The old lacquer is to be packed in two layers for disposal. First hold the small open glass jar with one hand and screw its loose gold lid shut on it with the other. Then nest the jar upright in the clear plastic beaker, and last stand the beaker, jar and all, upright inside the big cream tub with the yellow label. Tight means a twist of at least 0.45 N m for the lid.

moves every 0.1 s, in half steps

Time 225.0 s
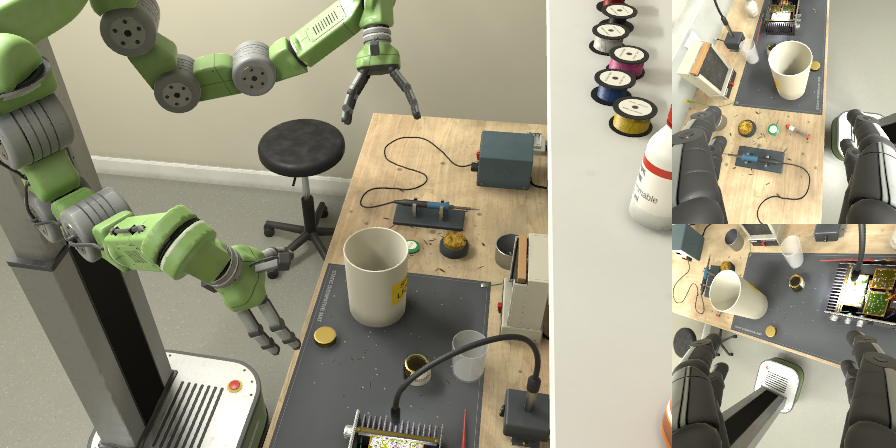C541 R473700433540585535508535407126t518426647i518574647m482574647r482426647e399680461 L519700561501575434401509510126t518574647i518426647m482426647r482574647e449686595

R497498501 L497498501
R497502501 L497502501
R497514501e503516499 L497514501e503516499
R497528501e503532499 L497528501e502530501
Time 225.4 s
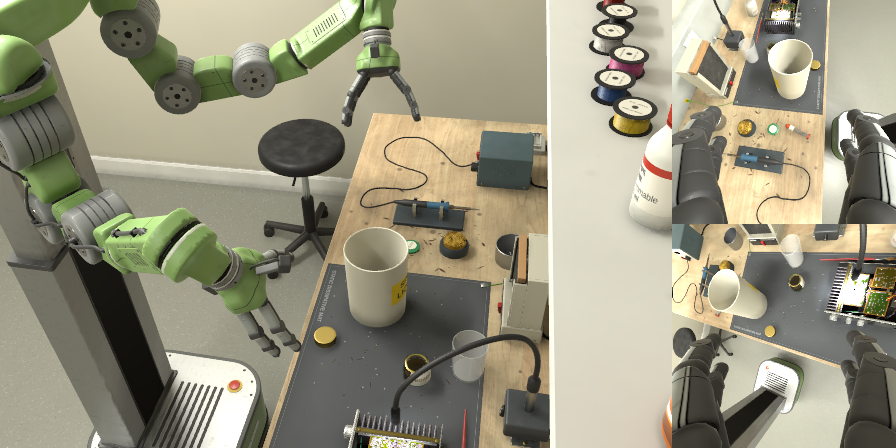C541 R473703433540585535508535407126t518426647i518574647m482574647r482426647e399682461 L519702562501575434401509510126t518574647i518426647m482426647r482574647e449688595

R497542501e503542499 L497542501e502542501
R497550501e503548499 L497550501e502550501
R497550501e503550499 L497550501e502550501
R497544501e503548499 L497544501e502546501
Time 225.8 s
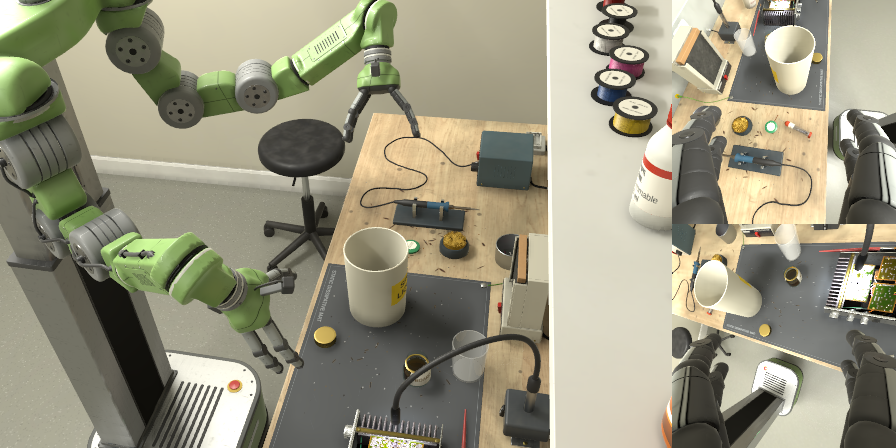C541 R473713433540585535508535407126t518426647i518574647m482574647r482426647e399692461 L519713562501575434401509510126t518574647i518426647m482426647r482574647e449698595

R497542501e503546499 L497542501e502544501
R497544501e503546499 L496544501e502546501
R497544501e503544499 L496542501e503544499
R497542501e503542499 L497540501e503542499
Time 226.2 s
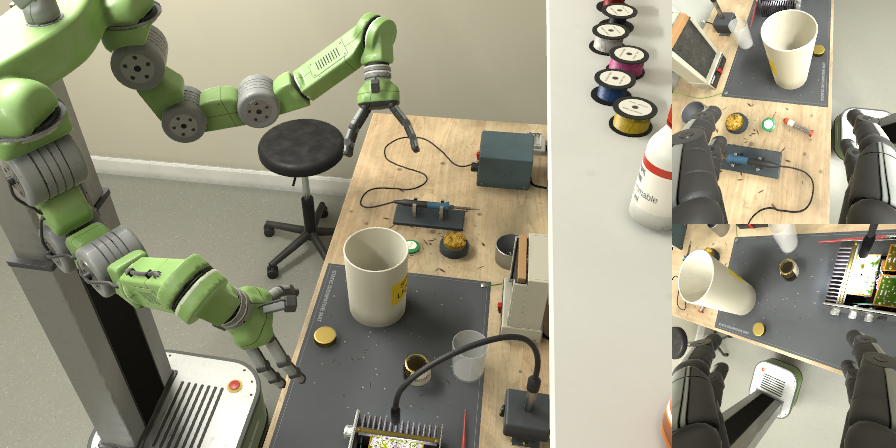C541 R473722433540585535508535407126t518426647i518574647m482574647r482426647e399701461 L518721561501575434401509510126t518574647i518426647m482426647r482574647e449707595

R497538501e503542499 L497538501e504540499
R497538501e503542499 L497540501e502540501
R497532501e503536497 L497532501e504536499
R497518501e505526498 L497520501e506526500
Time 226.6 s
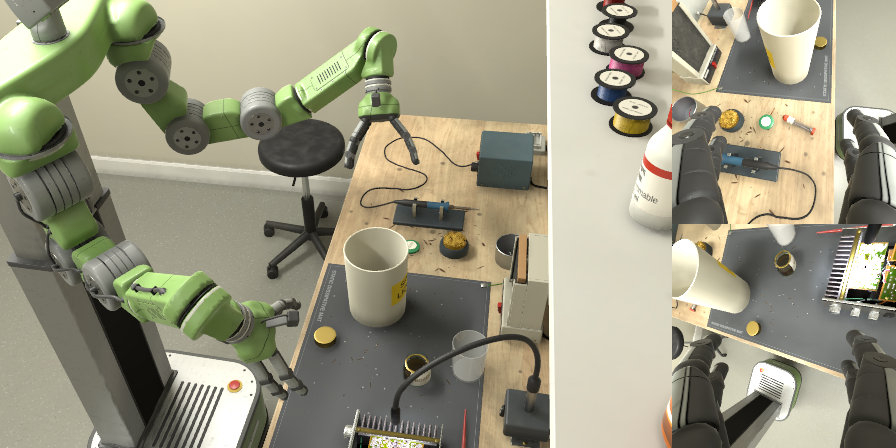C541 R473730433540585535508535407126t518426647i518574647m482574647r482426647e399710461 L518729561501575434401509510126t518574647i518426647m482426647r482574647e449716595

Re504512495 L497506501e506512500
Le504502501
hold
hold
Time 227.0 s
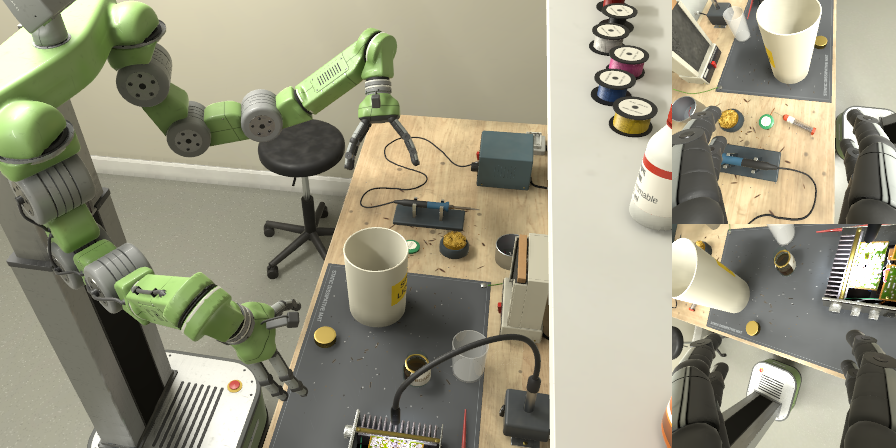C541 R473731433540585535508535407126t518426647i518574647m482574647r482426647e399711460 L518730561501575434401509510126t518574647i518426647m482426647r482574647e449717595

hold
R505504504499500496500t500504500i500496500m500496500r500504500 L493500491501504496500t500495500i500505500m500505500r500495500
R516510508498500489500t500510500i500490500m500490500r500510500 L487498478505508493500t500490500i500510500m500510500r500490500
R529522515495500477500t500512500i500489500m500489500r500511500 L475498457510516489500t500488500i500512500m500512500r500488500
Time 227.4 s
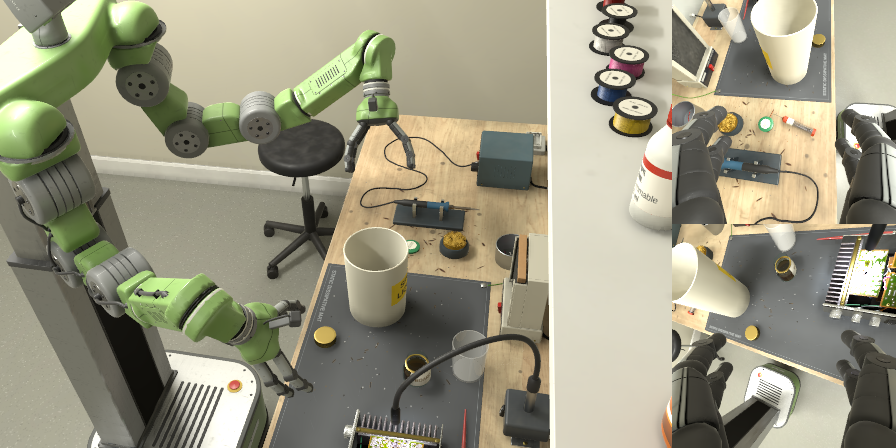C541 R476732434544583534510534406117t518434647i518566647m482566647r482434647e399714461 L517730558501577436402512514116t518566647i518434647m482434647r482566647e448718594

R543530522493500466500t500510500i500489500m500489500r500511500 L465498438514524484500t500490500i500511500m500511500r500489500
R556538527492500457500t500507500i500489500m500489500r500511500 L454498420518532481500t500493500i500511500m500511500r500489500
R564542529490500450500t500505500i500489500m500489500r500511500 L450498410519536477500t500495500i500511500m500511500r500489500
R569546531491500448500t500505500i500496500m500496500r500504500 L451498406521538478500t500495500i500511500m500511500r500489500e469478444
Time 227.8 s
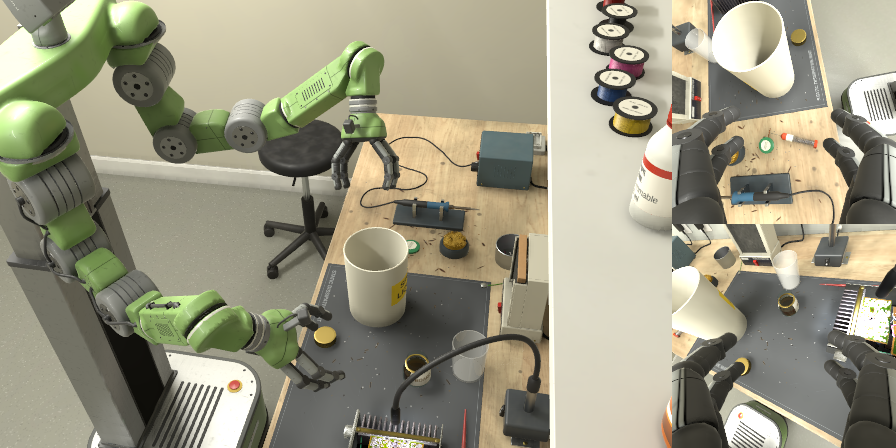C541 R489740440568567530519523405094t518443647i518553647m482553647r482447647e397733466 L508731541499585447411523539093t518556647i518448647m482448647r482552647e443717584

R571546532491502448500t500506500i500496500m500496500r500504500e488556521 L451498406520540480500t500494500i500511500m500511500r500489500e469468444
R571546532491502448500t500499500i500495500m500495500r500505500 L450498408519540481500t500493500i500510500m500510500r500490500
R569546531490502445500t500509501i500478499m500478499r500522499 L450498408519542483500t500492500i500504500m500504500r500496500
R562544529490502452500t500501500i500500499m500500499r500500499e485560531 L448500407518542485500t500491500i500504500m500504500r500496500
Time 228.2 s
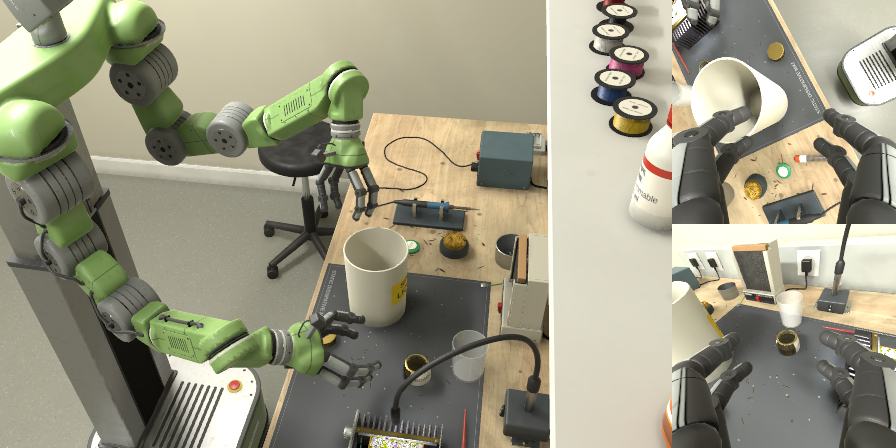C541 R505749446588539526525509404075t518450648i518541647m482541647r482459647e392746474 L497731521497592461431526567074t518547647i518457647m482457647r482543647e437711572

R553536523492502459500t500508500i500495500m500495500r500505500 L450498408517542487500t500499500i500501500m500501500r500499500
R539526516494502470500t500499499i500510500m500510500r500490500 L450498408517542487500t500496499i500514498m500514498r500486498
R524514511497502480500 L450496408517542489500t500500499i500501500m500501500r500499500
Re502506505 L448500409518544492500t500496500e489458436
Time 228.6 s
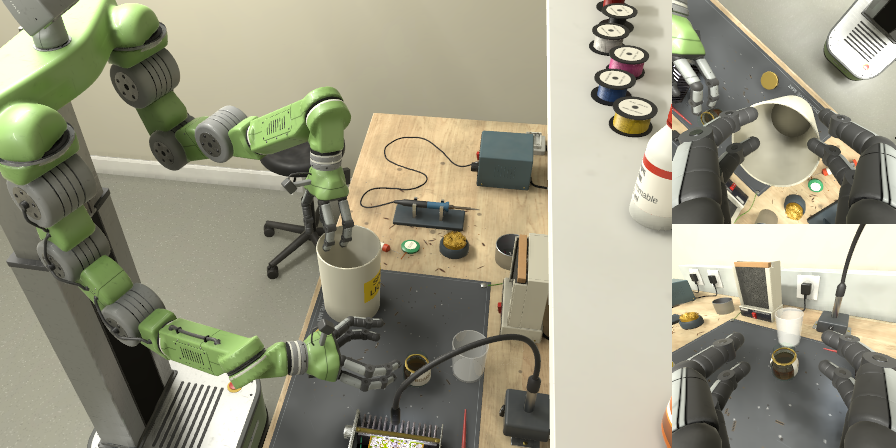C541 R513754449594523524525500403083t518450647i518549647m482549647r482451647e391753477 L487731501494597476458520588064t518544646i518463646m482463646r482537646e434705559

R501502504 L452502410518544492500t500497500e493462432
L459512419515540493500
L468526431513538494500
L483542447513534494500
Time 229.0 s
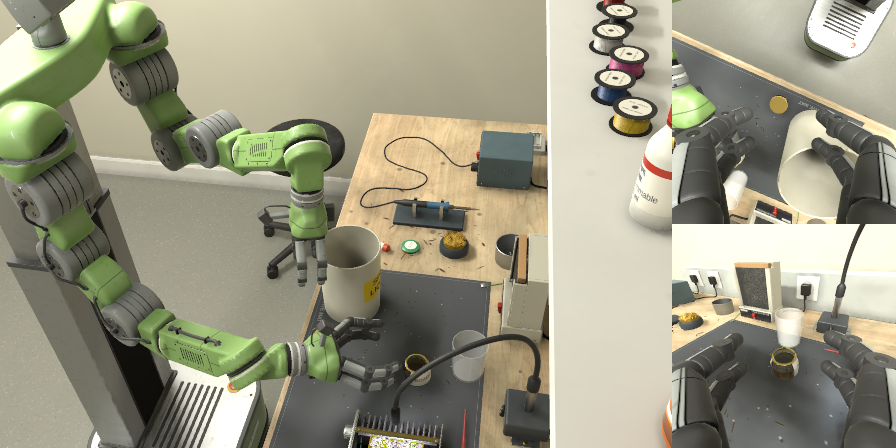C541 R513754449594523524525500403084t518450647i518550647m482550647r482450647e391753477 L479735484494599490487509599065t518541646i518460647m482460647r482540647e433698545

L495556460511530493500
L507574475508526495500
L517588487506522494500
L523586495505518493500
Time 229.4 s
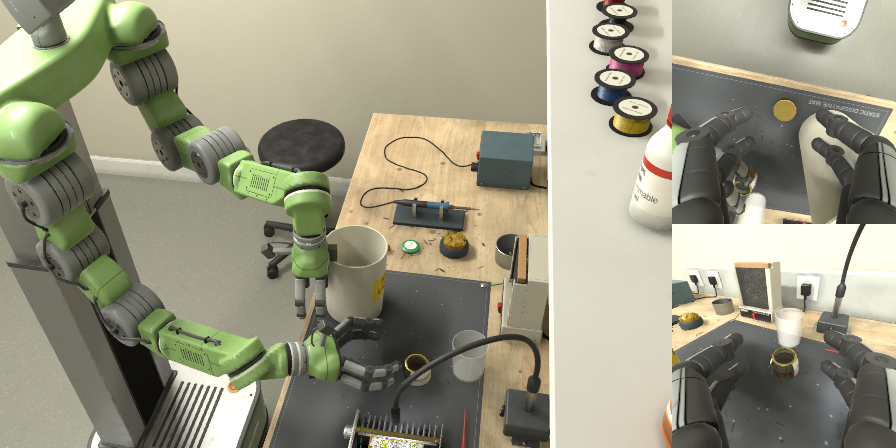C541 R513754449594523524525500403084t518450647i518550647m482550647r482450647e391753477 L481752479497600498507502600065t518541646i518460647m482460647r482540647e434703538

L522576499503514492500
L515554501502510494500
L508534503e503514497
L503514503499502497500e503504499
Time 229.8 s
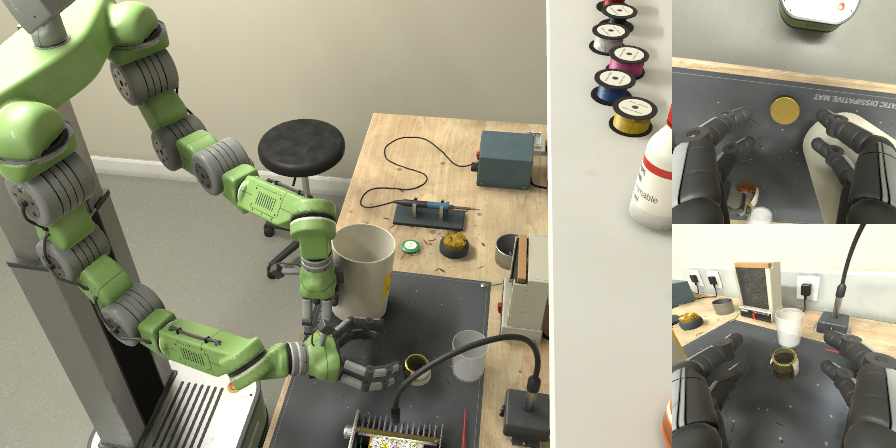C541 R513754449594523524525500403084t518450647i518550647m482550647r482450647e391753477 L484762478499600501513499599065t518541646i518460647m482460647r482540647e435709536

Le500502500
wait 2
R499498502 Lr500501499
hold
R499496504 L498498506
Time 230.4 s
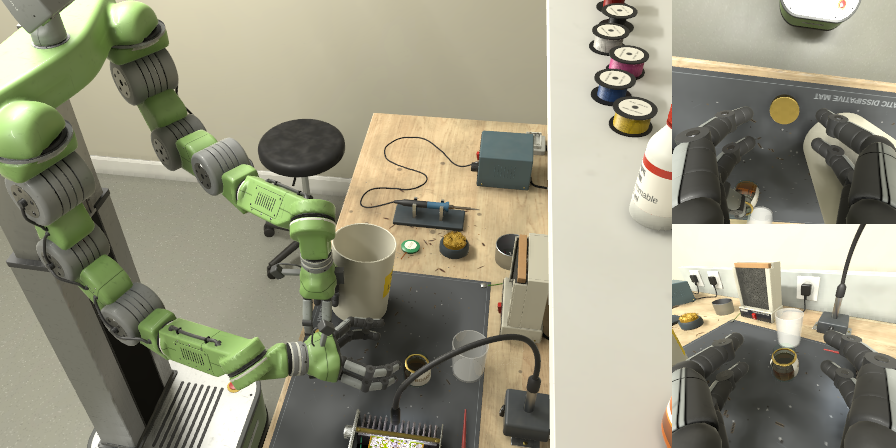C541 R513754449594523524525500403084t518450647i518550647m482550647r482450647e391753477 L485762478500600500513500599065t518541646i518460647m482460647r482540646e434709537

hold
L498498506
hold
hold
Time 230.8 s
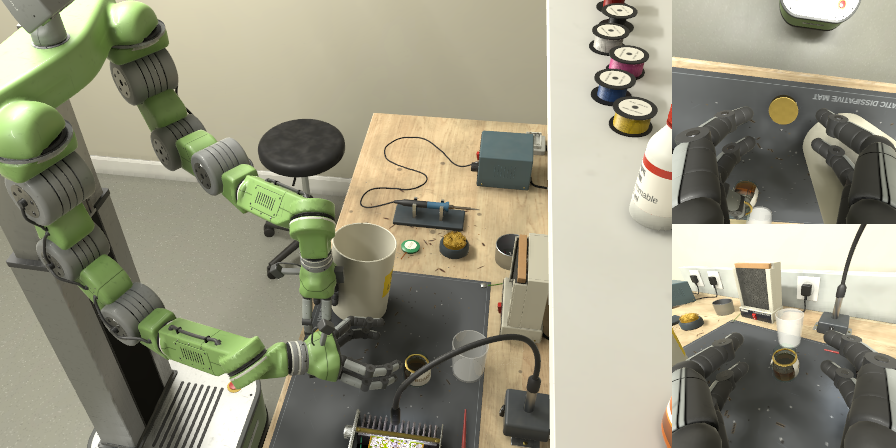C541 R513754449594523524525500403084t518450647i518550647m482550647r482450647e391753477 L484762479500600500513500599065t518541646i518460647m482460647r482540646e434710537

L497498503500496500500t500497501i500503500m500503500r500498501
L497500503500490500500t500496500i500505499m500505499r500495500
L496500501500480500500t500487498i500519496m500519496r500481497
L496500501500472500500t500477494i500533491m500533491r500467491
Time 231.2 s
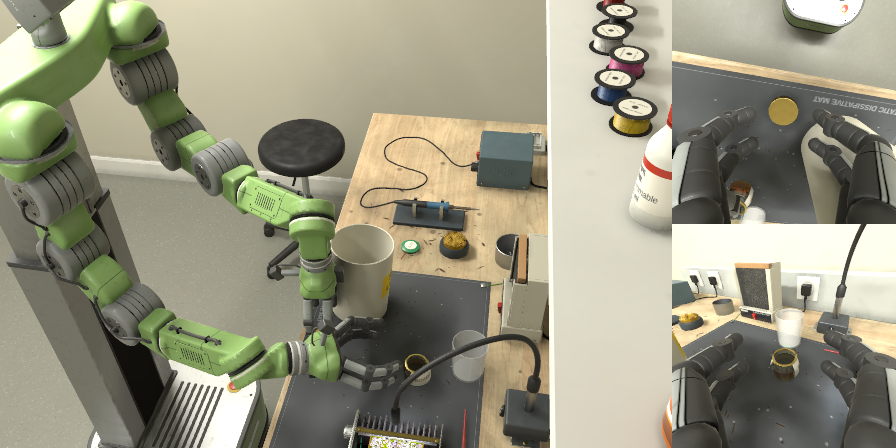C541 R513754449594523524525500403084t518450647i518550647m482550647r482450647e391753477 L484762479500600500508500600058t518537647i518463646m482463646r482536646e434710537

L494498500500468500500t500501501i500497501m500497501r500503501
L494498500500468500500t500510502r500516503
L494500500498466499500r500521505
L494500500498466499500r500508501
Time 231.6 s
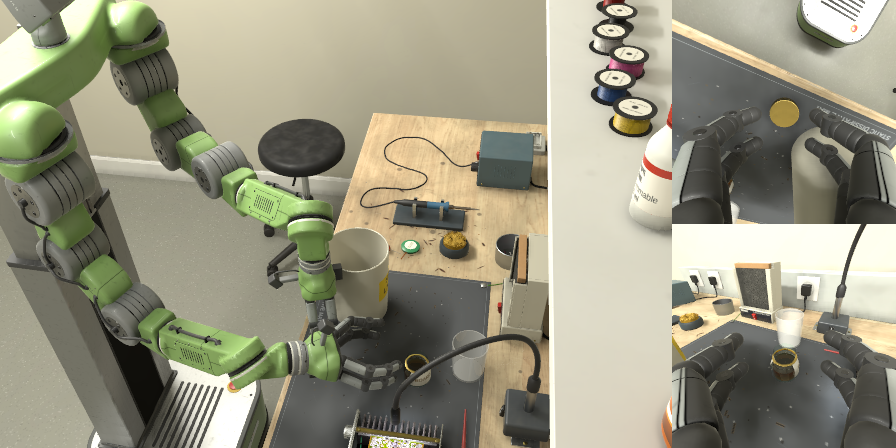C541 R513754449594523524525500403084t518450647i518550647m482550647r482450647e391753477 L483763478500600500481500598052t518535646i518466646m482466646r482535647e434712536

L494500500500468500500
L494498500500470500500
L496500501500478500500
L497498501500486500500
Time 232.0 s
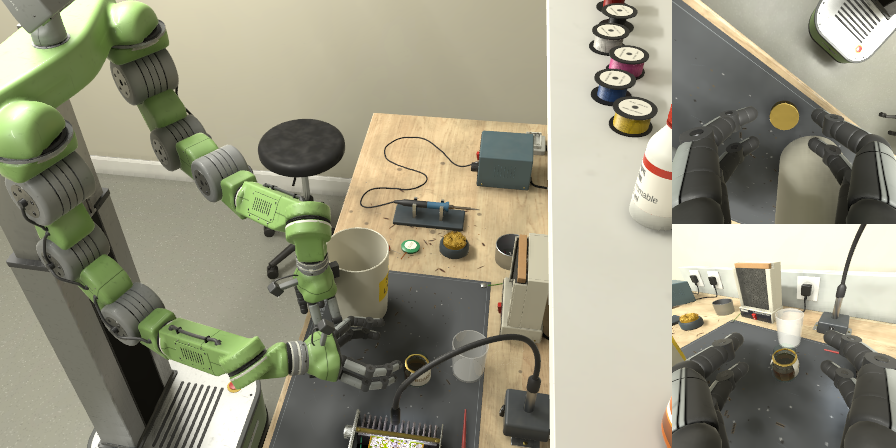C541 R513754449594523524525500403084t518450647i518550647m482550647r482450647e391753477 L482763477500600500460500592056t518536646i518464647m482464647r482536647e434714536

L497498503500492500500
hold
hold
hold
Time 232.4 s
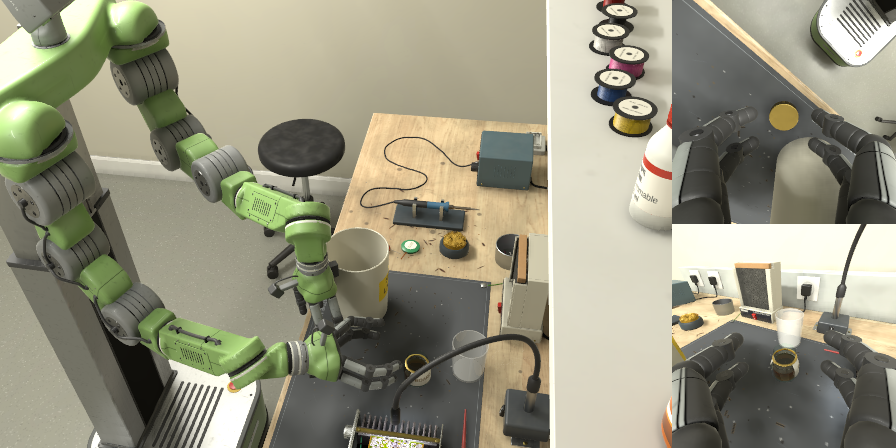C541 R513754449594523524525500403084t518450647i518550647m482550647r482450647e391753477 L482763477500600500457500590056t518536646i518464647m482464647r482536647e433714536

R501504504t500505500i500496500m500496500r500504500 L499502502t500499500i500502500m500502500r500498500
R507514505t500509500i500490500m500490500r500510500 L501506503t500493499i500510498m500510498r500490498
R514530507t500503500i500499500m500499500r500501500 L502512505t500498500i500502500m500502500r500498500
R523544508t500502500i500495500m500495500r500505500 L502518505t500495500i500507499m500507499r500492499
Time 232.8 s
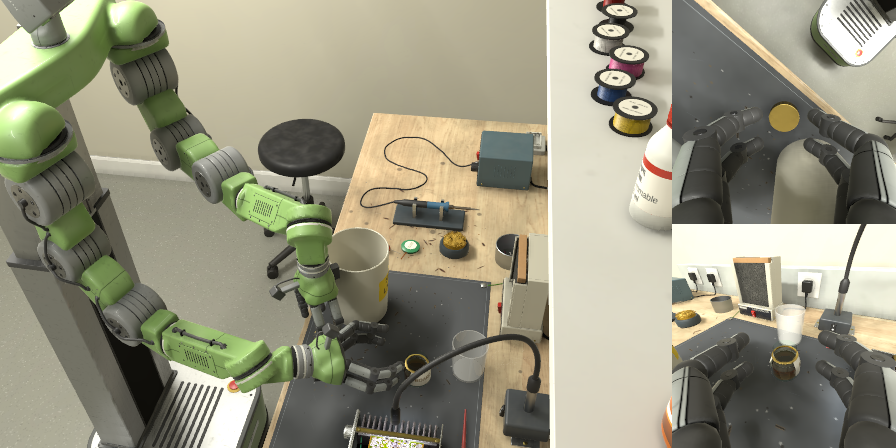C541 R515758449594523524525500403072t518456647i518544647m482544647r482456647e392753477 L483764477500600500457500590046t518532646i518470646m482470646r482531646e434714536

R528556510t500510499i500484498m500484498r500516498 L502526505t500501501i500497501m500497501r500502501
R532560512t500498500i500498500m500498500r500502500 L504530506
R534550512t500496500i500506500m500506500r500494500 L504530506
R536536513 L502530505
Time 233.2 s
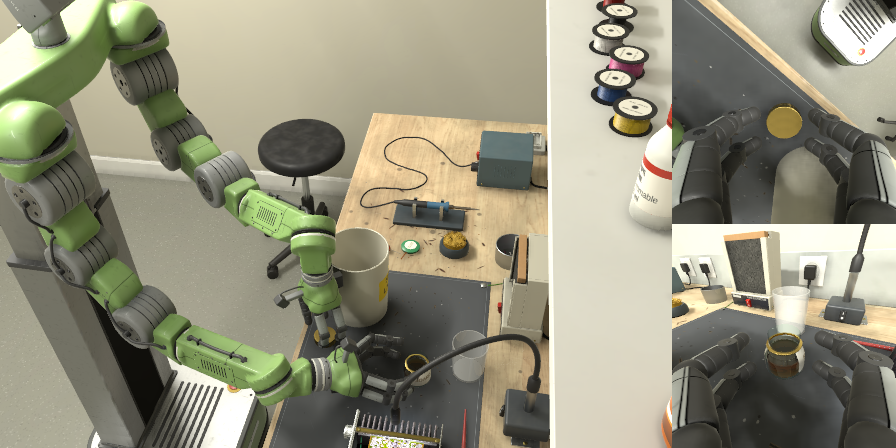C541 R523771452594522524525500403071t518455647i518542647m482542647r482458647e396754476 L484772478500600500457500590049t518533647i518467647m482467647r482532647e434718536

R534520512500500500500i500505500m500505500r500495500 L501526503
R530508511 L499522504
R523500508 L497516503
R512498507 L499510504
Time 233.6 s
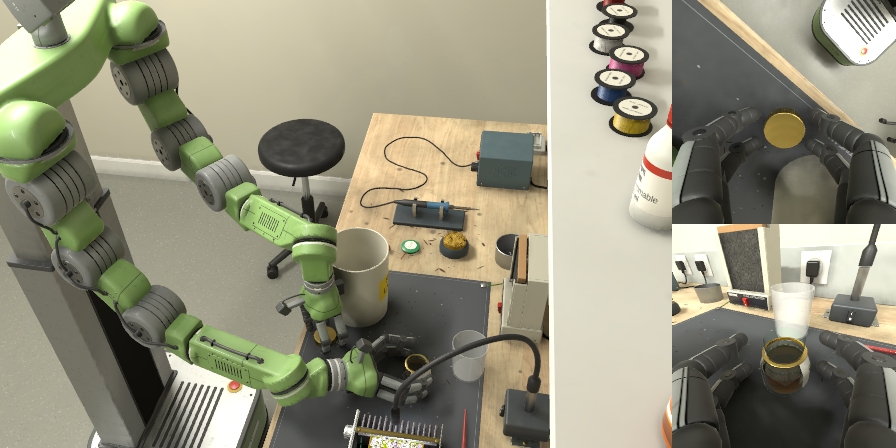C541 R529773453594522524525500403075t518455647i518545647m482545647r482455647e402753474 L484777478500600500457500590049t518533647i518467647m482467647r482532647e434720537

hold
R499496502
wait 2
Lt500494500i500506500m500506500r500494500
Lt500488500i500511500m500511500r500489500
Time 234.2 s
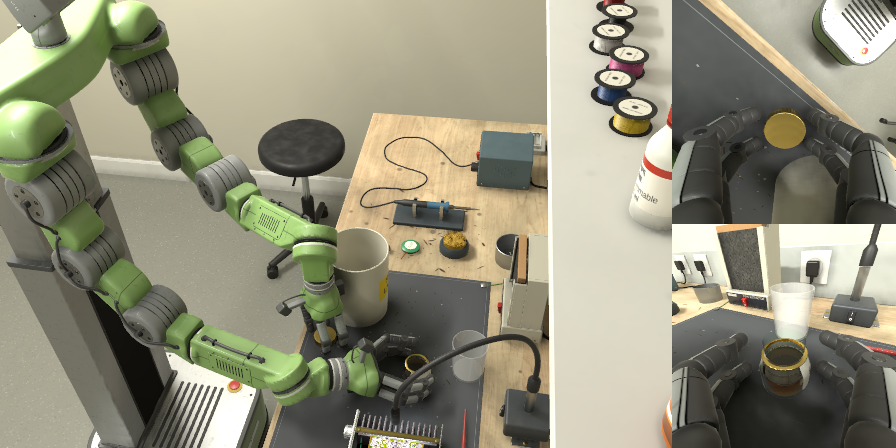C541 R530773453594523524525500403075t518455647i518545647m482545647r482455647e402752474 L484777478500600500457500590043t518529647i518470647m482470647r482530647e434721537

Lt500488500i500512500m500512500r500488500
Lt500495500
Lt500492497i500512496m500512496r500488496
Lt500481492i500526489m500527488r500473488
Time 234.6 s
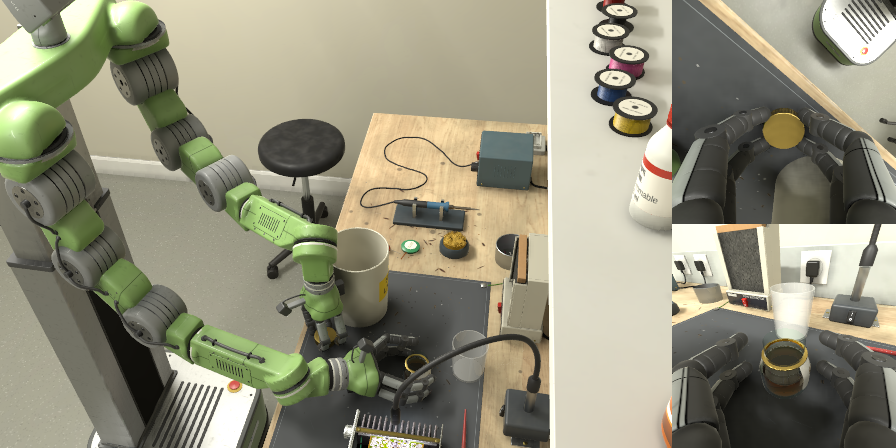C541 R530773453594523524525500403075t518455647i518545647m482545647r482455647e402752474 L484777478500600500457500590026t519521646i518479646m482478646r482521646e434721537

Lt500472486i500537479m500539479r500461478
Li500536480
Li500535481
hold
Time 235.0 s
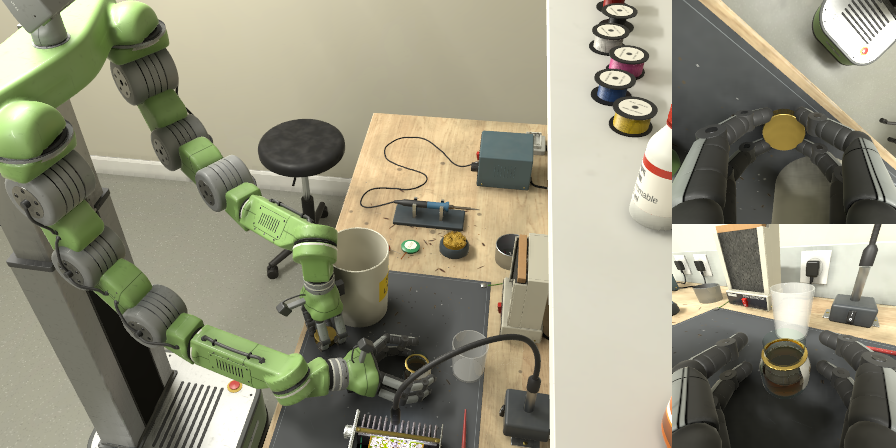C541 R530773453594523524525500403075t518455647i518545647m482545647r482455647e402752474 L484777478500600500457500590021t520518645i518481645m482480645r482520645e434721537

L497494501
L496488501
L494474500500496500500
Re503500499 L492458497500490500500e501474496
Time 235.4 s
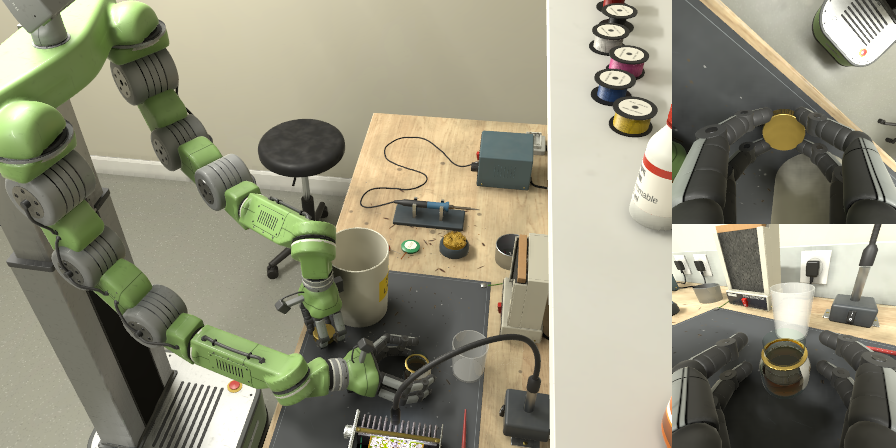C541 R530773453594523524525500403075t518455647i518545647m482545647r482455647e402752474 L484773478500600500455500589021t520518645i518481645m482480645r482520645e434720537

Re503502499 L490442492498478499500e501466492
L487434489500464500500
L485434488500458500500
L487438489500460500500
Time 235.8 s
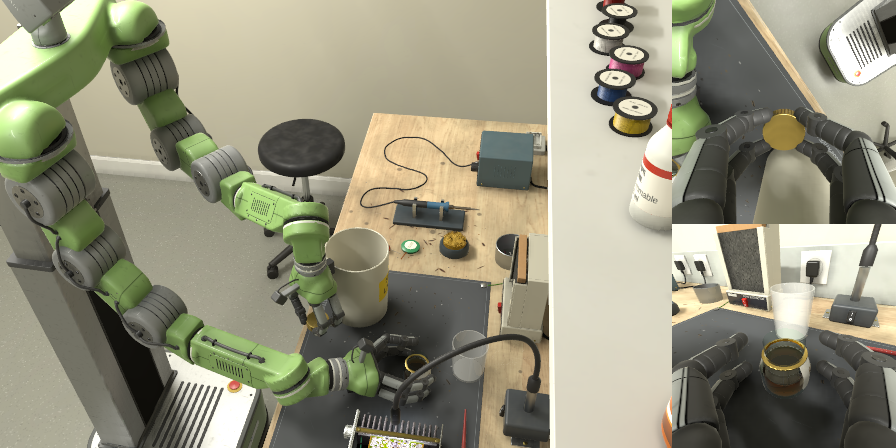C541 R530773453594523524525500403075t518455647i518545647m482545647r482455647e402753474 L482761475500600500437500577021t520518645i518481645m482480645r482520645e434713535

L489452494500468500500
L492468497500480500500
L496482501500490500500
L496492501
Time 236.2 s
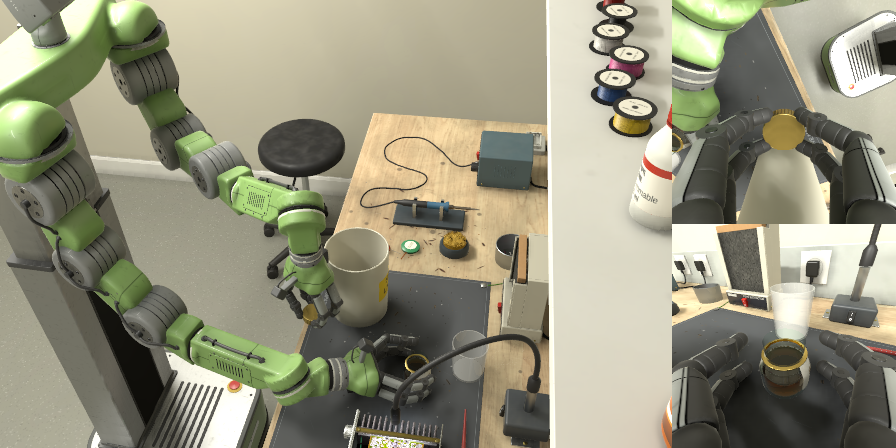C541 R530773453594523524525500403075t518455647i518545647m482545647r482455647e402753474 L481754474500600500425500566021t520518645i518481645m482480645r482520645e433709533

L497498503
hold
Li501535481m501537480r501463479
Rt500487500i500512500m500486500r500514500 Li501535481m501537480r501463479
Rr500513500 Lt498477489i501535482m501537480r501463480
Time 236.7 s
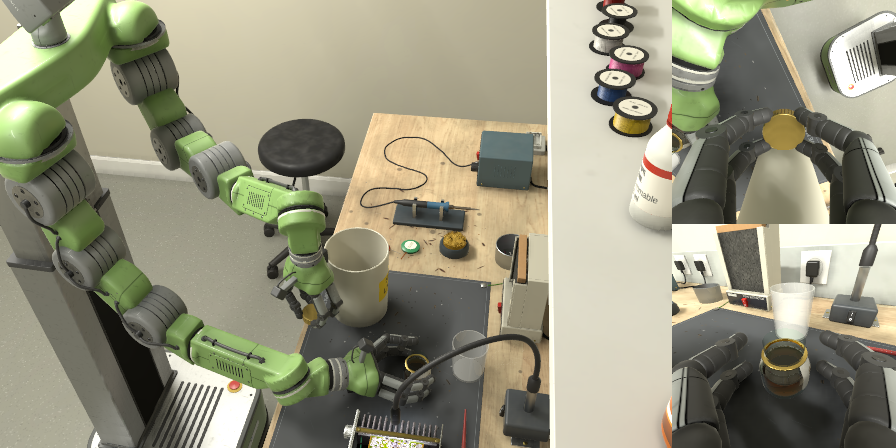C541 R530773453594523524525500403080t518451647i518548647m482542647r482458647e402753474 L480754474500600500424500566021t520517645i518481645m482480645r482520645e433709533

Rt500488500i500511500m500487500r500513500 Li501535482m501537480r501463480
Rt500493500i500507500m500488500r500512500 Li501535482m501537480r501463480
Rt500496500m500488500r500511500 Li502535482m502537480r502463480
Rm500488499r500512499 Li502535481m502537480r502463479
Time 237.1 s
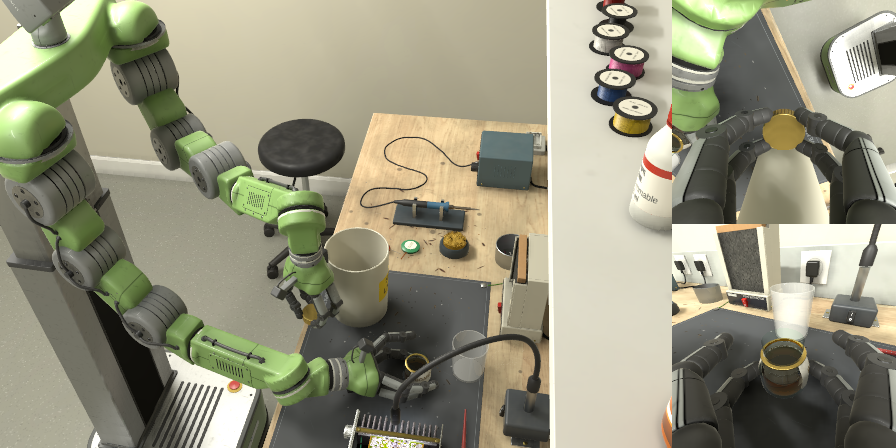C541 R530773453594523524525500403105t518438647i518560647m482532648r482468648e402753474 L480754474500600500425500566021t520518645i518481645m482479645r482520645e433709533

Li502535482m502537480r502463480
Rr500512498 Li502535482m502537480r502463480
Li502535482m502537480r502463480
Li502535482m502537480r502463480
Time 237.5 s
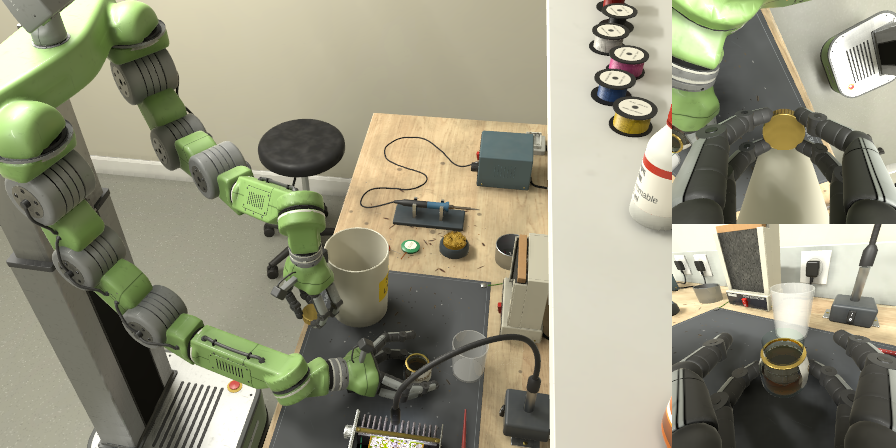C541 R530773453594523524525500403106t518438647i518560647m482532648r482468648e402753474 L480754474500600500425500566021t520518645i518481645m482479645r482520645e433709533

Li502535482m502537480r502463480
Li502535482m502537480r502463480
Li502535482m502537480r502463480
R497498503 Li502535482m502537480r502463480
R494498504 Li502535482m502537480r502463480
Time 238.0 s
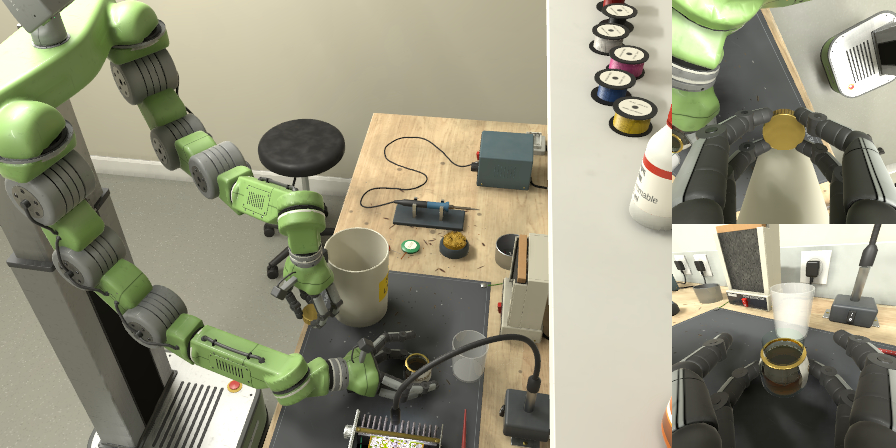C541 R530773453594523524525500403106t518438647i518560647m482532648r482468648e402753474 L480754474500600500425500566021t520518645i518481645m482479645r482520645e433709533

R487498506500498500500 Lt497477489i502535482m502537480r502463480
R478498507500496500500 Li502535482m502537480r502463480
R469498508500496500500 Li502535482m502537480r502463480
R460496511500494500500 Lt498477489i502535482m502537480r502463480
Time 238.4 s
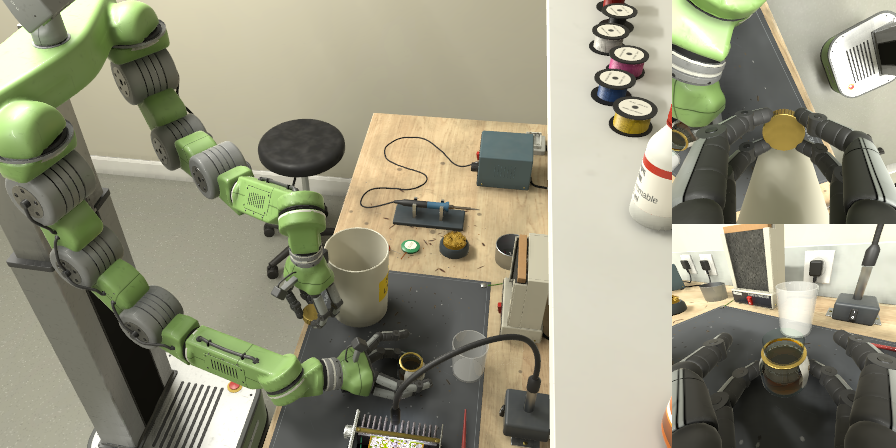C541 R526773454594523526527500404106t518438647i518560647m482532648r482469648e399754475 L481754474500600500425500566021t519518645i518481645m482479645r482520645e433709533

R453496513501494498500 Li502535482m502537480r502463480
R450498514501494498500 Li503535482m502537480r502463480
R448498513500492500500 Li503535482m503537480r503463480
R448496513500492500500 Li503534482m503537480r503463480
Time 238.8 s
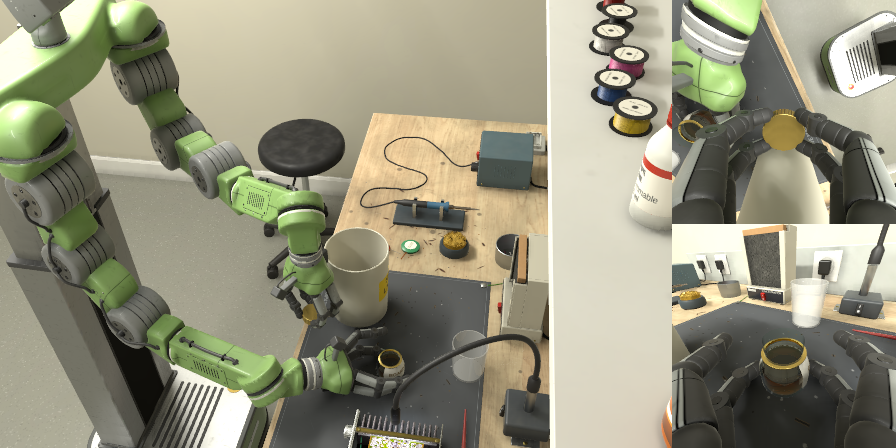C541 R515773457593522531531500405106t518438647i518560647m482532648r482469648e391757478 L480754474500600500425500566021t519518645i518481645m482479645r482520645e433709533

R448498513500492500500 Li503534482m503537480r503463480
R448498513498492499500 Li503535482m503537480r503463480
R448498515498492499500 Li503535482m503537480r503463480
R446498515501492498500 Li503534482m503537480r503463480
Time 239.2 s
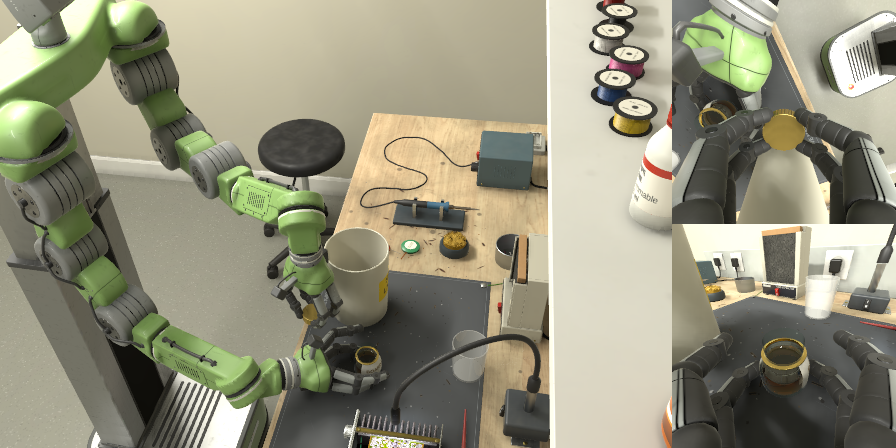C541 R506773459591523535536500407106t518438647i518560647m482532648r482469648e384758482 L480754474500600500425500566021t519518645i518481645m482479645r482520645e434709533

R448498515501492498500 Li503534482m503537480r503463480
R448498513500492500500 Li503534482m503537480r503463480
R448498513500492500500 Li503535482m503537480r503463480
R448498513500492500500 Li503535482m503537480r503463480
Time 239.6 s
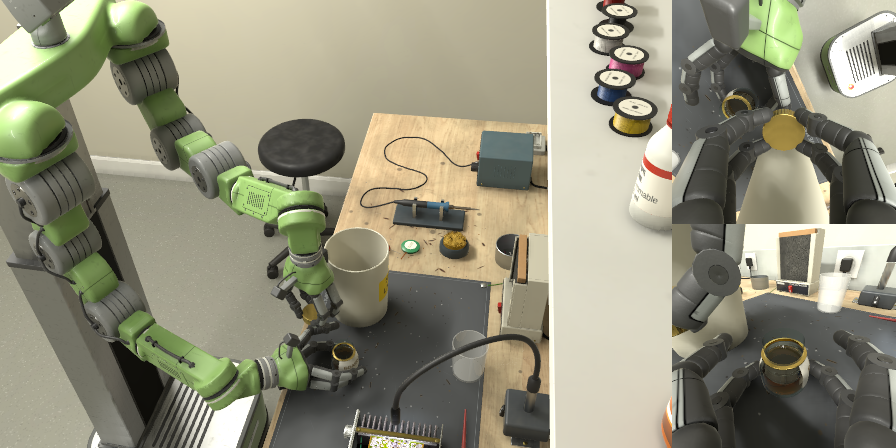C541 R495773462589522540541500409106t518438647i518560647m482532648r482469648e377759485 L480754474500600500425500566021t519518645i518481645m482479645r482520645e434709533

R450498514500492500500 Li503534482m503537480r503463480
R453498513500492500500 Li503534482m503537480r503463480
R458500510500494500500 Li503534482m503537480r503463480
R467498509500494500500 Li503534482m503537480r503463479
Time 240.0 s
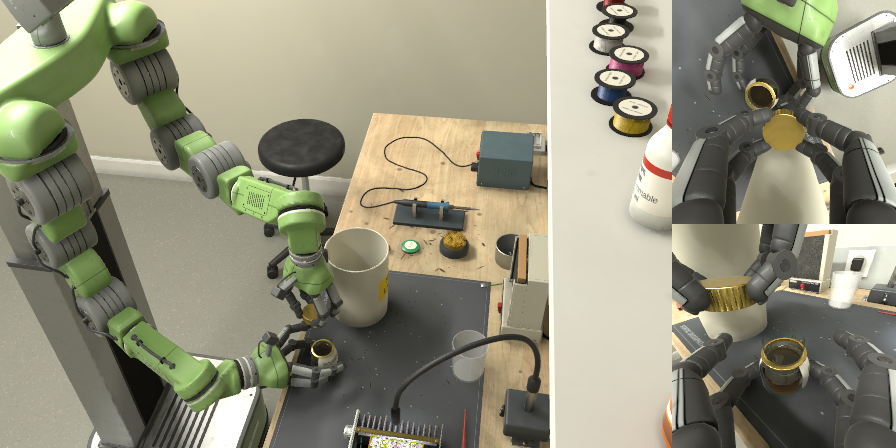C541 R483773464587522544546500411106t518438647i518560647m482532648r482469648e372760489 L480754474500600500425500566021t519518645i518481645m482479645r482520645e434709533

R476498508 Li503534482m503537480r503463479
R485500507 Li503534482m503537480r503463479
R492500505500498500500 Li503534482m503537480r503463479
R495498502 Li503534482m503537480r503463479
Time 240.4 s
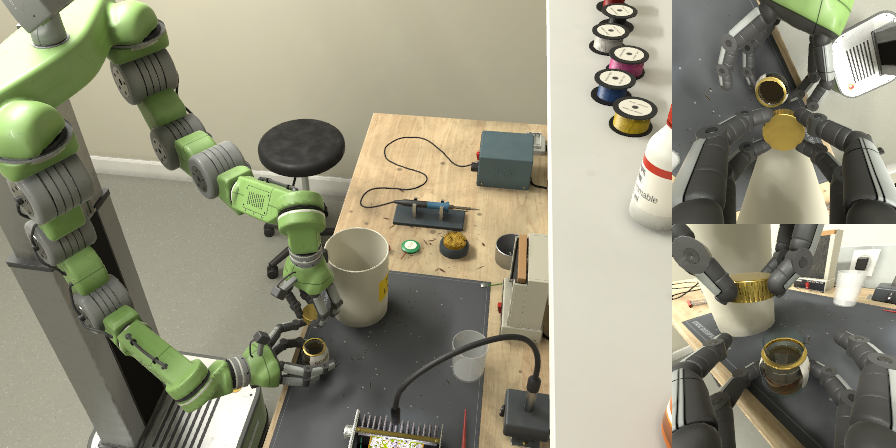C541 R480773466586522546547500412106t518438647i518560647m482532648r482469648e370760490 L480754474500600500425500566021t519518645i518481645m482479645r482520645e434709533

Li503534482m503537480r503463479
Li503534482m503537480r503463479
Li503534482m503537480r503463480
L498500499498500499500i503534482m503537480r503463480
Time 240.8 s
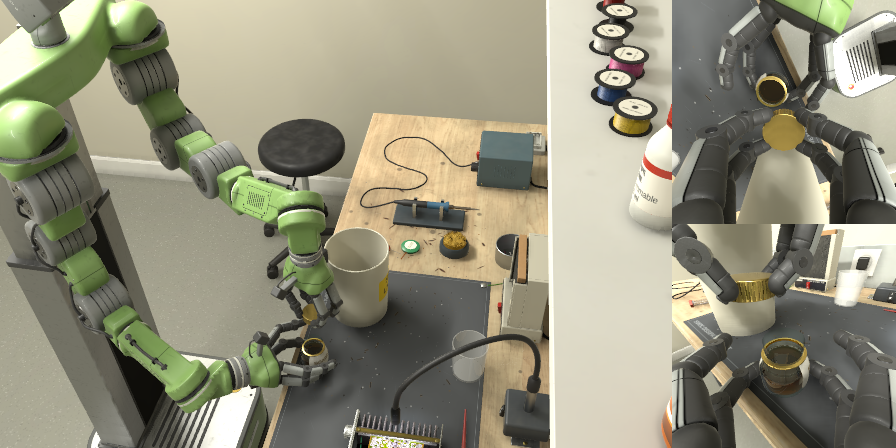C541 R479773465586523547548500412106t518438647i518560647m482532648r482469648e370760490 L480754474500600500425500566021t519518645i518481645m482479645r482520645e434709533

L496504494496500499500i503534482m503537480r503463479
L493510485491500495500i503534482m503537480r503463479
L490518475486500493500i503534482m503537480r503463480
L491524473484500492500i503534482m503537480r503463480
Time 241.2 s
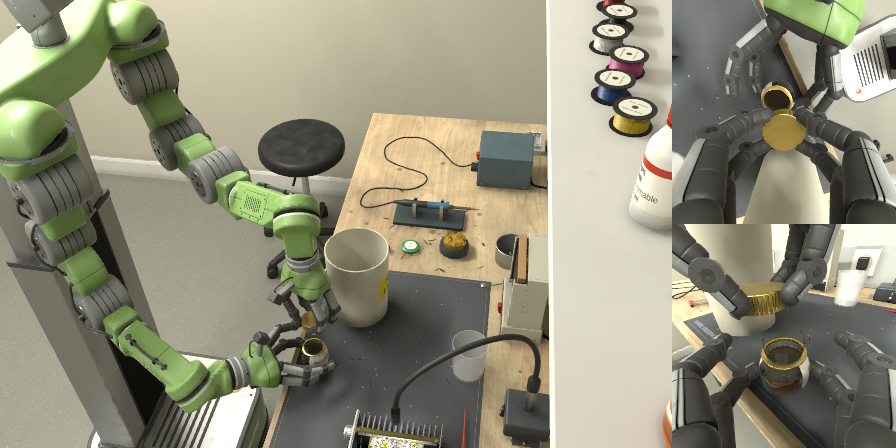C541 R480773465586523547548500412106t518438647i518560647m482532648r482469648e370760490 L479756470503600494425506565021t519518645i518481645m482479645r482520645e432713533

L493526478488500493500i504534481m503537479r503463479
L496524488491500495500i504534481m503537479r503463479
L497520497i504534482m504537480r504463479
L499512502498500499500i504534482m504537480r504463479
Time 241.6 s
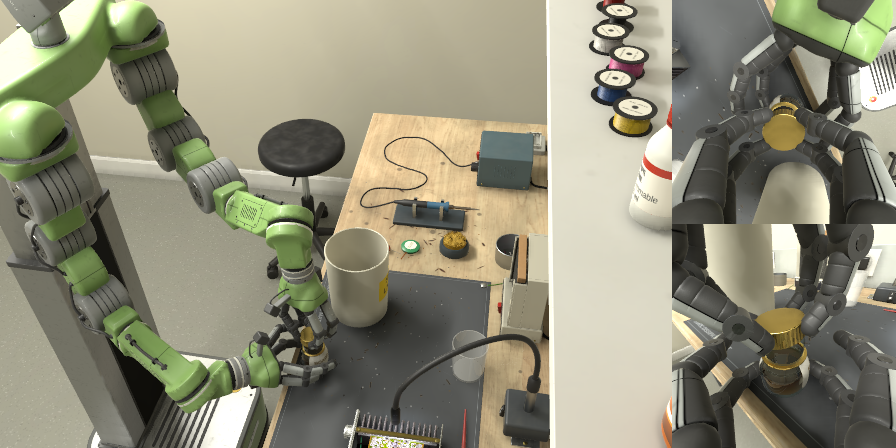C541 R480773465586523547548500412106t518438647i518560647m482532648r482469648e370760490 L479762466507599488425513565021t519518645i518481645m482479645r482520645e430720534

L499508504i504534482m504537480r504463479
L500504500i504534482m504537480r504463480
L502500494i504534482m504537480r504463480
L503498492504500501500i504534482m504537479r504463479
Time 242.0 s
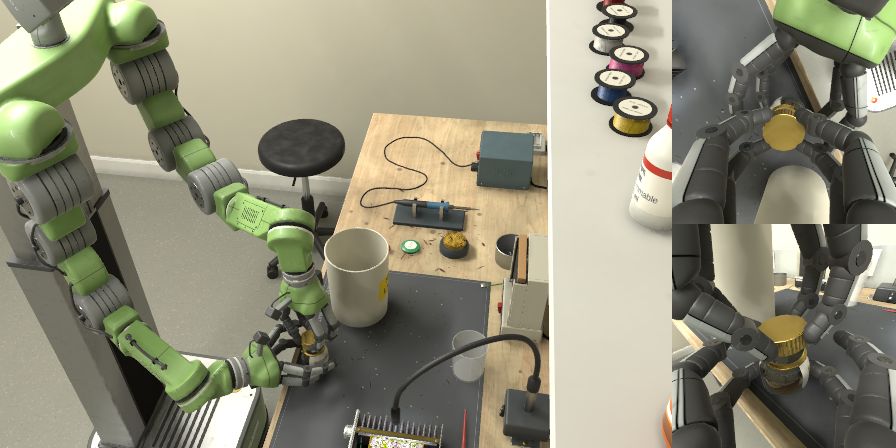C541 R480773465586523547548500412106t518438647i518560647m482532648r482469648e371760490 L479763465507599488425513565021t519518645i518481645m482479645r482520645e431720533

L502500494509500505500i504534482m504537479r504463479
L501502496512500507500i504534482m504537479r504463479
L500506500516500508500i504534482m504537480r504463479
L499508504514500507500i504534482m504537480r504463479
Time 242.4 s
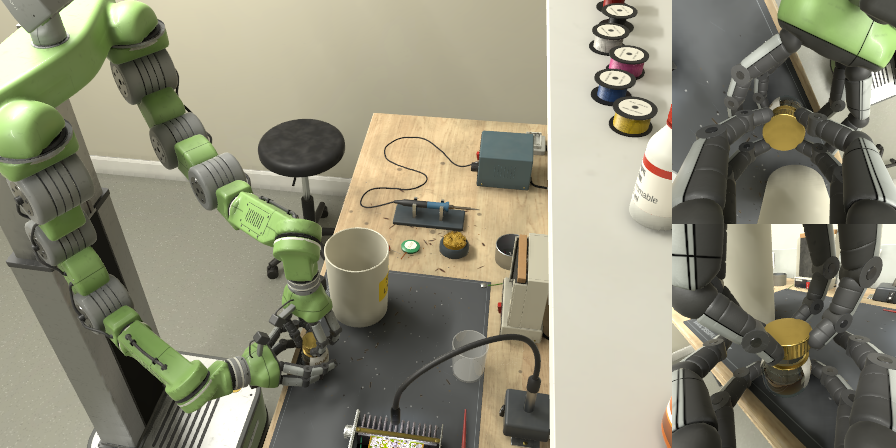C541 R480773465586523547548500412106t518438647i518560647m482534649r482470648e371760490 L480764464503600495424505565021t519518645i518481645m482479645r482520645e434712528

L498510506i504534482m504537479r504463479
L495510507i504534482m504537479r504463479
Li504534482m504537479r504463479
Li504534482m504537480r504463480
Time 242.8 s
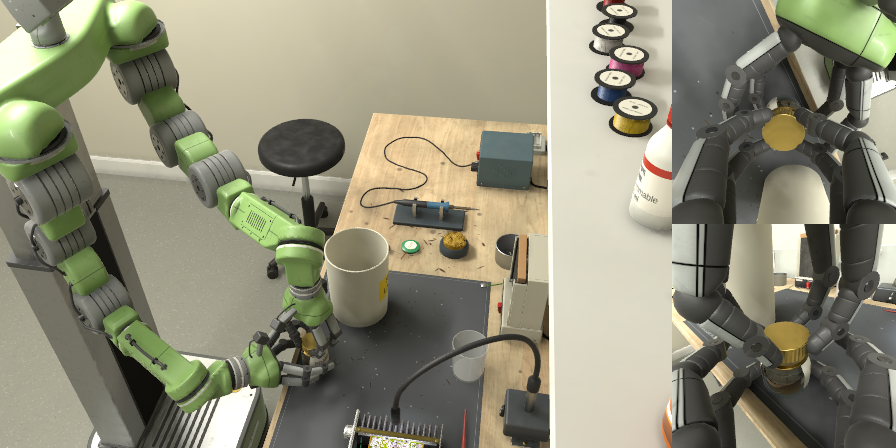C541 R479773465586523546548500412106t518438647i518560647m482534649r482470648e370760490 L479765465500600500424500565021t519518645i518481645m482479645r482520645e434710527

Li504534482m504537480r504463480
Li504534482m504537480r504463480
L498506506500512500500i504534482m504537480r504463480
L498508506500534500500i504534482m504537480r504463480
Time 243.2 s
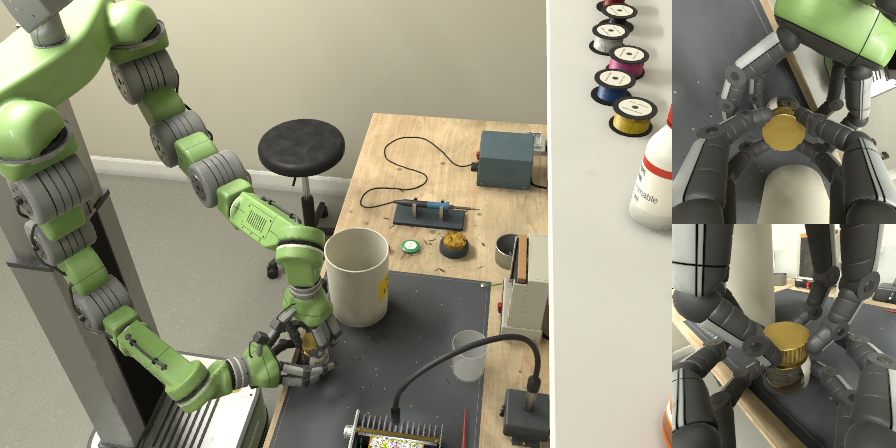C541 R479773465586523547548500412106t518438647i518560647m482533649r482470648e371760490 L479765465500600500425500566021t519518645i518481645m482479645r482520645e434710527

L498508506500560500500t497478490i504534482m504537480r504463480
L498508506500586500500i504534482m504537480r504463480
L498510506500604500500i504534482m504537479r504463479
L498510506500610500500i504534482m504537479r504463479
